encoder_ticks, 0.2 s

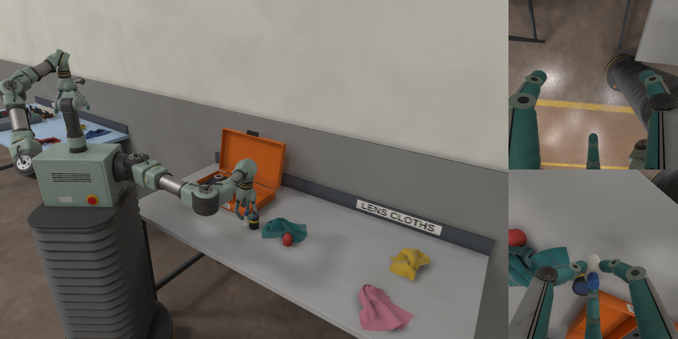R joints 98 129 -95 106 -132 113 67, 85 -657 114, 0 0 -100, 59 81 0, 21, tips 0 -19 146, 16 9 147, -15 8 146. L joints 141 29 -118 65 -104 140 -112, 492 251 494, 0 0 -100, 0 -100 0, 142, tips 0 82 147, 71 -41 147, -71 -41 147. Torso joints 368. Base. Camera -1206 -702 966, 90 1 -43, 1 -100 1
3165,3512,966,3253,550,3332,2806,21,0,-19,146,16,9,147,-15,8,146,3654,2375,709,2787,859,3642,773,142,0,82,147,71,-41,147,-71,-41,147,368,0,0,2048

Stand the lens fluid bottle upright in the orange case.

3140,3452,1019,3274,557,3379,2858,6,0,-9,142,2,1,139,-2,1,139,3653,2374,709,2785,859,3642,772,142,0,82,147,71,-41,147,-71,-41,147,368,0,0,2048
